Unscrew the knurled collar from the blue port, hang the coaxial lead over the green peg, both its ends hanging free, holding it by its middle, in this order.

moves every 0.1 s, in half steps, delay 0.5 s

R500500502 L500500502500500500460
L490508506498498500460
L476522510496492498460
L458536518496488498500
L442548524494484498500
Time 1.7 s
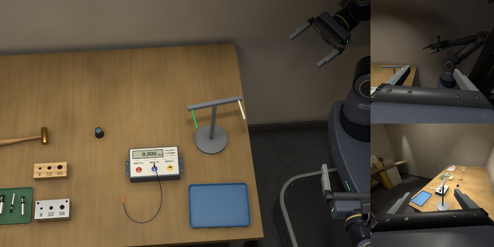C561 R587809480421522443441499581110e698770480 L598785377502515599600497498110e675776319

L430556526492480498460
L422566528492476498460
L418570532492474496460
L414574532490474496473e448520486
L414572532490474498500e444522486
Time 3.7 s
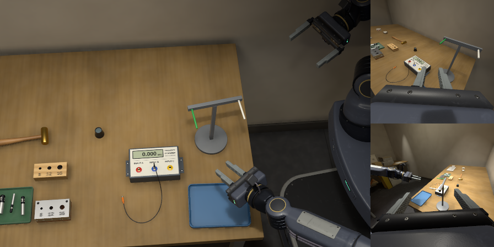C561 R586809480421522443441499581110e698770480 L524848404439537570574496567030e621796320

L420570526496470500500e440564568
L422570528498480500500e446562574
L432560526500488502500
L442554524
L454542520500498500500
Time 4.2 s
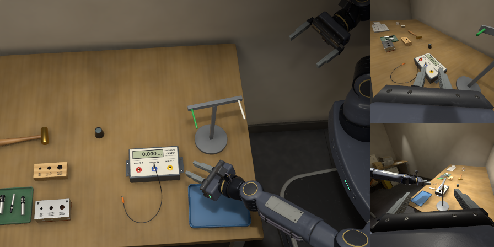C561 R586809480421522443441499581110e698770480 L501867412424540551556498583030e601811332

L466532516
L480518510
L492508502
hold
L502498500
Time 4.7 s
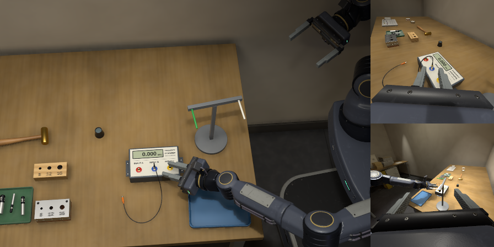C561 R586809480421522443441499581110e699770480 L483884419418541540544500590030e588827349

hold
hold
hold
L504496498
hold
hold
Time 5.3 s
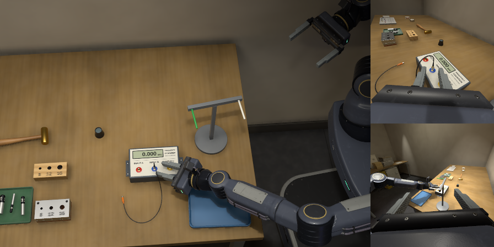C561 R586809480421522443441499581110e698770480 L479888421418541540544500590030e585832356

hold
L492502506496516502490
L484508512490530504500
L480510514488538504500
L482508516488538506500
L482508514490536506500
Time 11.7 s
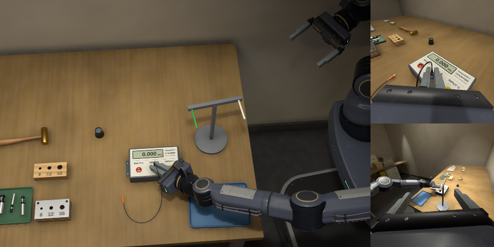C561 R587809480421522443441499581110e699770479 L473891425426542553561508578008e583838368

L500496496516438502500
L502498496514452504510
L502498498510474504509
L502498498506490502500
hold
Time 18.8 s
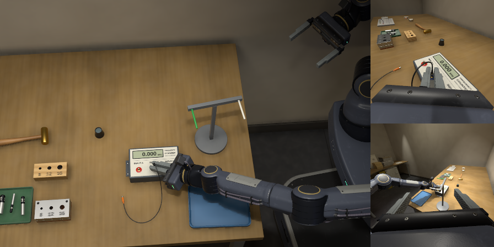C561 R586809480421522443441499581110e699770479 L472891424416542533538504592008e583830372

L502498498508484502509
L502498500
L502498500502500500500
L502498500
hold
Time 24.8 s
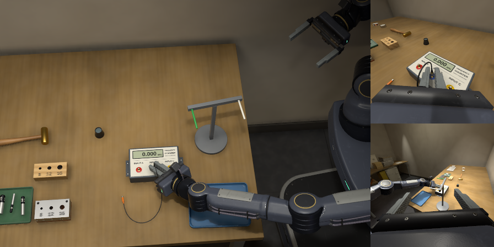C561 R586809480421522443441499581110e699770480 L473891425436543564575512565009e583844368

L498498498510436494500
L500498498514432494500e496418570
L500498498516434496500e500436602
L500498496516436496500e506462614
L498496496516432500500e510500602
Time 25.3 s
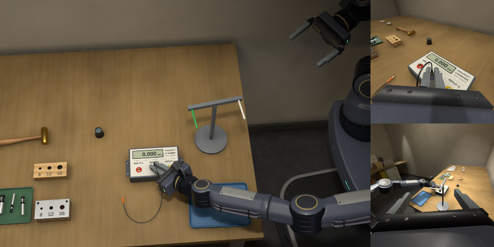C561 R587809480421522443441499581110e699770480 L473891425429543556565509575008e583842366

L500496496516430502500
L500496496516440502500
L502498498514454502510
L502498498508474502509
hold
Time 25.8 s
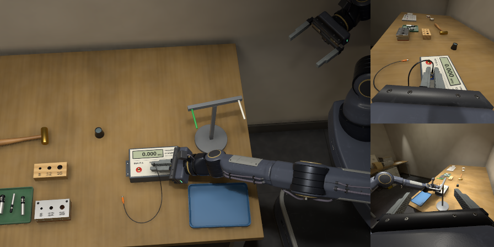C561 R586809480421522443441499581110e698770480 L472891424410542509509497600008e583824385

hold
hold
hold
hold
hold
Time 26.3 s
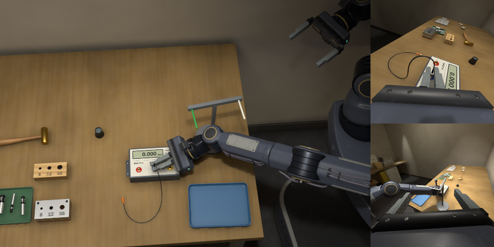C561 R586809480421522443441499581110e699770480 L472891423413542475467489594008e586835401

L502498500500502500500
L500496500498518500500
L500496502494538500500
L500496500490554500500
L502498502486564500500
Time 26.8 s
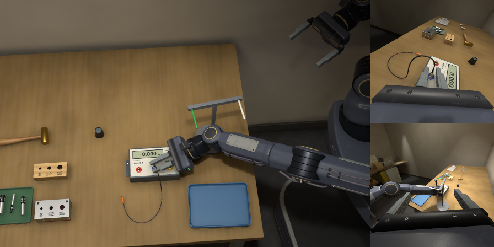C561 R586809480421522443441499581110e699770480 L472891423413542475468488594017e586835401

L504502502486566500500e490486412
L506504506488562500500e490524390
L504498504488562502500
L502492504488568506500
L502494502488570508500
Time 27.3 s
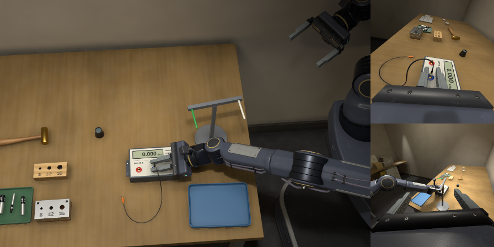C561 R586809480421522443441499581110e699770480 L472891424409541500497494600017e584827394

L502496498490562510500
L504498496492548508483
L504498498496526506500
L502496500500508502500
hold
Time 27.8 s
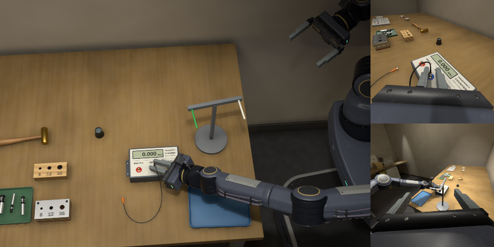C561 R586809480421522443441499581110e699770480 L473891426423543547554506584017e583833369

hold
L502498498
L502498498500496500500
L500498498504480498500
L498498498506462496500
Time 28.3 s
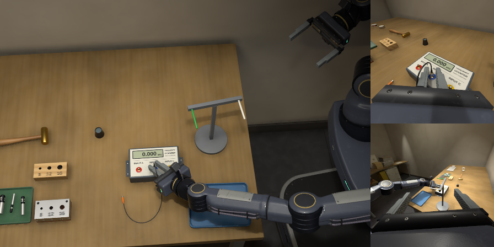C561 R586809480421522443441499581110e699770480 L473891425437543565575513565015e583845369

L498498498510444494500
L500500498512434492500
L500500498514434494500e498420590
L500500498514438496500
L500498496516440498500e506480602
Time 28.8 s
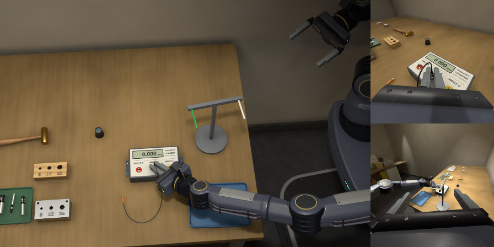C561 R587809480421522443441499581110e699770480 L473891425431542559568510572008e583843367

L500498496516434500500e508514590
L500498496516434500500
L502498496514442500500
L502498498512458502500
L502500498508480502500
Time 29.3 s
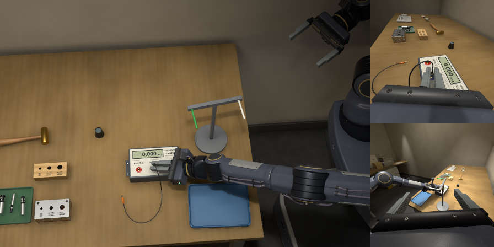C561 R586809480421522443441499581110e698770480 L472891424411542516517499599008e583825382

L502500500
hold
hold
L502500500502500500510
L502500500502500500509
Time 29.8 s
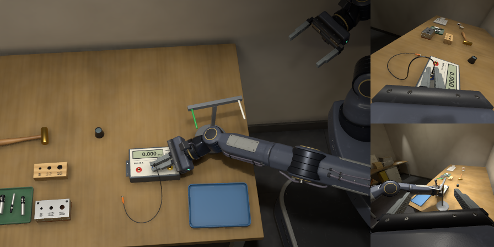C561 R586809480421522443441499581110e699770480 L472891423412542477470490595008e585834401

hold
hold
L502494500500508500500
L500494502496524500500
L498496502492542498500
L500498502488560498500
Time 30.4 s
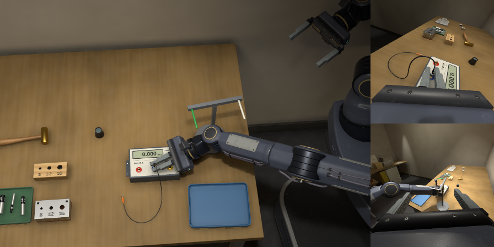C561 R586809480421522443441499581110e699770480 L472891423413542475467488594018e586835402

L502498502486570498500e492462416
L506502504486568500500e488502396
L504500506486566502500
L504496506488568506500
L504496504488572508500e500576418
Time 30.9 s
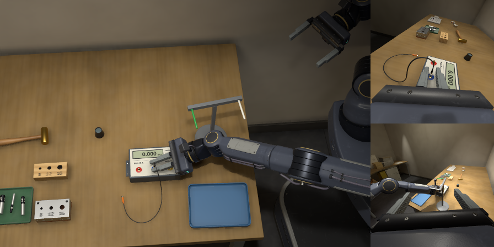C561 R586809480421522443441499581110e699770480 L472891424410542488483491598017e585829396

L502496498490566510500
L502494498492556510483
L506498498496534506500
L506498500500514502500
hold
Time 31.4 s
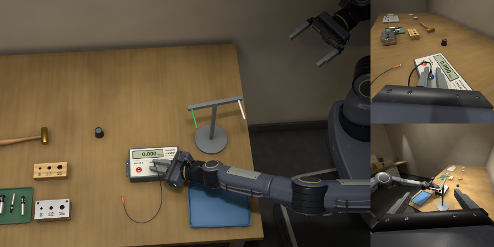C561 R586809480421522443441499581110e699770480 L472891426418543538544504590017e583830372

hold
hold
hold
L500498500502486500500
L498498500504468496500
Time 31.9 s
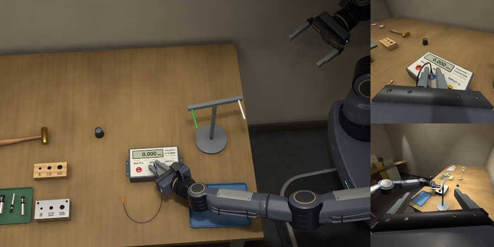C561 R586809480421522443441499581110e699770480 L473891425437543565575512565017e583843370

L498498498508450494500
L498498498512436494500
L498500498514428494500
L498500496516426494500
L498498496518424496500
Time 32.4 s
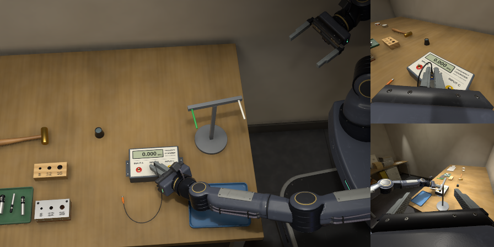C561 R587809480421522443441499581110e699770480 L473891425433542561570511570008e583842368

L498498496518424500500
L500498496516434502500
L500498498514446502510
L502500498512464502509
hold
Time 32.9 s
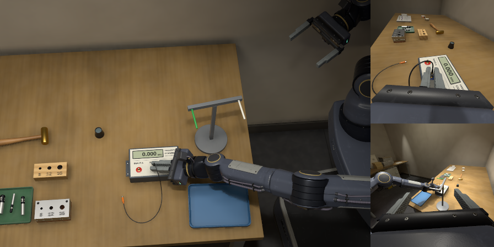C561 R586809480421522443441499581110e698770480 L472891424411542514515499599008e583827379

hold
hold
L500494500498512500500
L500496502494530498500
L500496502490548498500
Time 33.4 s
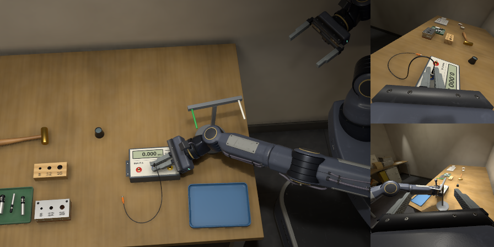C561 R586809480421522443441499581110e699770480 L472891423413542475467489594011e585835400

L500496502488564498500
L502498504486574500500e492474408
L504502506484580502500
L506500508484580504500
L504496504486578506500
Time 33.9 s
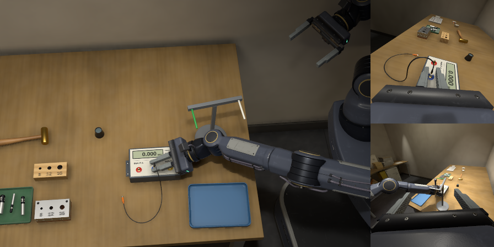C561 R586809480421522443441499581110e699770480 L472891424411543486481491598017e584832396

L504496500488570510500e502574454
L504498498492558510500
L504496500496542508483
hold
L504498500
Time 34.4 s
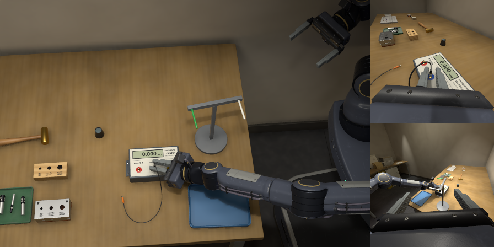C561 R586809480421522443441499581110e699770480 L472891426420544540547505588017e583829373

hold
hold
hold
L500498500502490500500
L500498498504472496500
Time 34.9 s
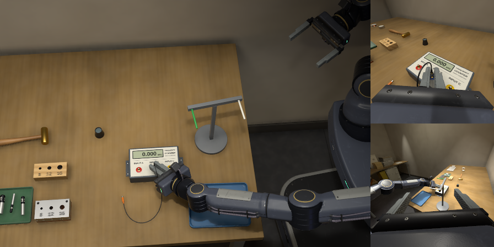C561 R586809480421522443441499581110e699770480 L473891425437543565575513565009e583843370

L498496498508454494500
L498498498510440494500
L498498498514428494500
L498498496516422494500
L500496496518420496500
L500496496518424500500
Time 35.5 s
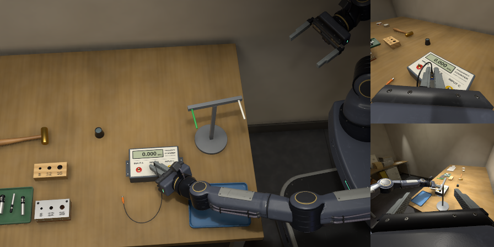C561 R587809480421522443441499581110e699770480 L473891425431542559568510572008e583840368

L502496496518432502500
L502498498516446502500
L502498498512462502500
hold
L502498500
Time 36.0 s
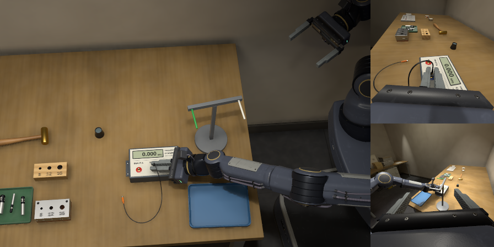C561 R586809480421522443441499581110e699770480 L472891424411543516517500599008e583826384

hold
hold
L502498500502500502510
L502498502502500502509
L502498502502500500500
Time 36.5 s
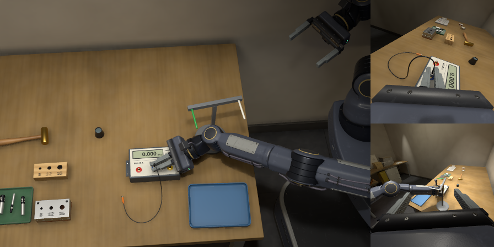C561 R586809480421522443441499581110e699770480 L472891423413542475467488594008e585836399

hold
hold
hold
L502498498498510500500
L500496500494528498500
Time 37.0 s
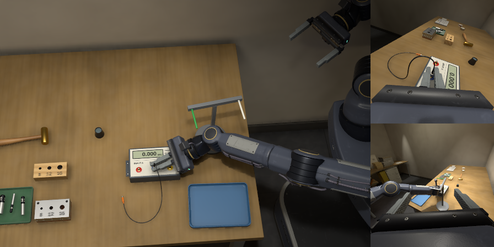C561 R586809480421522443441499581110e699770480 L472891423413542475468488594008e585836399

L500496500490546498500
L500498502488562498500
L502500504486572500500e494474412
L504498506484580502500
L506500506484582504500
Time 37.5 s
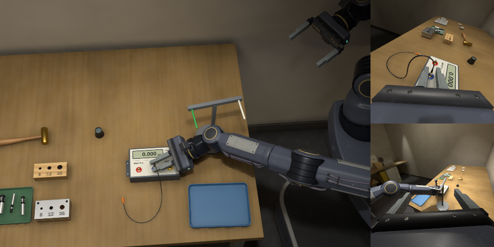C561 R586809480421522443441499581110e699770480 L472891424412542478470488595017e585835398

L506498504484580506500
L504498500488570508500
L504498498492560510500
L504498498496540508483
L504498498498518504500
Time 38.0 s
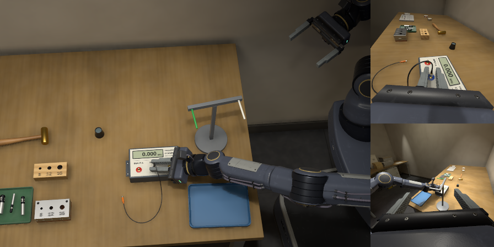C561 R586809480421522443441499581110e699770480 L472891424411543517518499598017e583827378

hold
hold
hold
hold
L502498500502490500500
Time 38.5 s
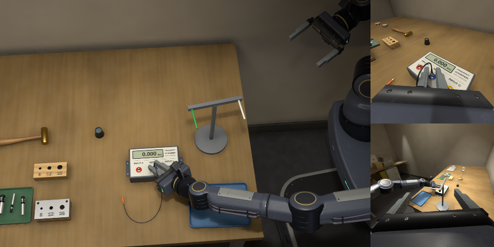C561 R586809480421522443441499581110e699770480 L473891425436543563574512567017e583843369

L500498498504472496500
L498498498508454494500
L498498498512438492500
L498498498514428492500e496432560
L500498496516424494500
L500498496518422498500e502478606
